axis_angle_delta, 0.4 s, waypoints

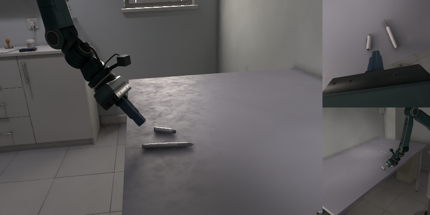R 428 -51 44, 29 -58 -76, -86 -51 6, 0. Camera -33 -519 311, 72 61 -34, 63 -77 -5

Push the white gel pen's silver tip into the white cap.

position: -2.2 -8.2 0.3; rotation: -0.23 -0.56 0.80 9.6; gripper: 3.4
